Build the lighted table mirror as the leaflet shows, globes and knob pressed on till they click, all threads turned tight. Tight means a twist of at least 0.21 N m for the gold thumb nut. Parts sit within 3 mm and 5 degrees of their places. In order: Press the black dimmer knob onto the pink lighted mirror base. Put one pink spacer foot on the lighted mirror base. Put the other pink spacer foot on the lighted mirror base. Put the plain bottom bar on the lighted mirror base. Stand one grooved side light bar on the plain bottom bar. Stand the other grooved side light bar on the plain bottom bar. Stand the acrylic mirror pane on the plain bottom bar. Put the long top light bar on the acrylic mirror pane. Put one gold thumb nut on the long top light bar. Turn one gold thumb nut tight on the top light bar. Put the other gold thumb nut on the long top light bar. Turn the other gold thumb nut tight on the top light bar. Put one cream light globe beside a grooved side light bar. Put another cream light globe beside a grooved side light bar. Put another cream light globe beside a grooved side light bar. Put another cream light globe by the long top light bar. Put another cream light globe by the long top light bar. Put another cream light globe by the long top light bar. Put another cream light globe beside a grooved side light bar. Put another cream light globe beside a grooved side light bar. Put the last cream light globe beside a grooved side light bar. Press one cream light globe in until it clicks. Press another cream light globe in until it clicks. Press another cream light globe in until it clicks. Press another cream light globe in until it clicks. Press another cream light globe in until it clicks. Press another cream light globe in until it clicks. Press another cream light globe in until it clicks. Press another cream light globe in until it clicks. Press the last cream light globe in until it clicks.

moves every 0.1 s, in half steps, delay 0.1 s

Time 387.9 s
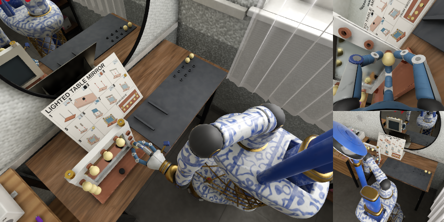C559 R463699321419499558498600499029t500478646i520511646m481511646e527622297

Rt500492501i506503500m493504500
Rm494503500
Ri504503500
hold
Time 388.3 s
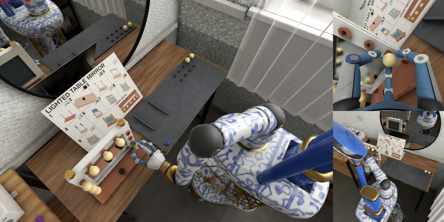C559 R463699321419499558498600500041t500471646i525514646m475514646e527622297

hold
R503500500
R507500495i501500500
R512500492
R520500486
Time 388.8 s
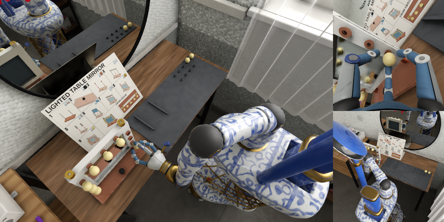C559 R464699321418499558498600500044t500470647i526515646m474515646e527622297

R528500480t500502500i498499500m501499500
R537500474t500503499i496498499m503498499
R542498473498504499500t500502500i499499500m501499500
R548492497497516495500t500503499i497498499m503498499
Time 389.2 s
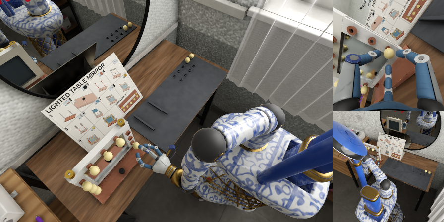C559 R472699316419500558499600499039t500472646i524514646m476513646e529621293

R549486532494530492500t500506498i492496497m508496497
R540480575491542489500t500501500i499499500m501500500
R528478605486552485500t500498501i502502501m498502501
R522478623482556484500i505503502m495503502
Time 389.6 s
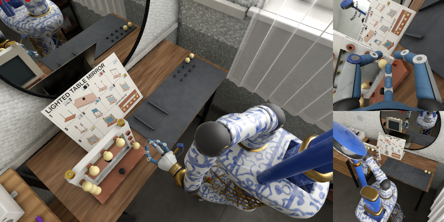C559 R480697326434508574504600493032t500475645i520511645m480512645e530616297

R521480630479556484500
R525480632475554486500e505444600
R529482630470554489500
R536482628467554492500
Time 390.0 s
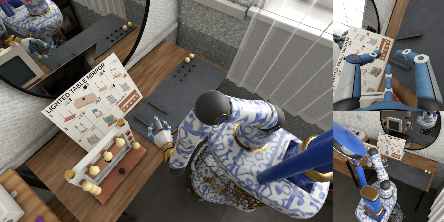C559 R487693357473530591508595471040t500472646i524514646m476514646e531601320

R540484624467554495500
R545486622464552498500
R547490619463552499500
R551490617463552505500
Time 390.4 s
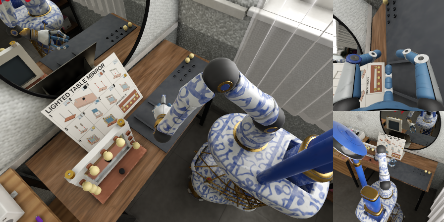C559 R498691383507553585495585448040t500472646i524514646m476514646e538592339

R553490619464552511500
R555492623464552514500
R558494625464552516500
R558494625469554520500
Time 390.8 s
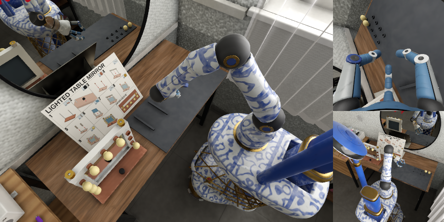C559 R509690405528571564469570435040t500472646i524514646m476514646e545588352

R558494628470554522500
R558498628470554525500
R556502630471554527500
R551508630471554530500
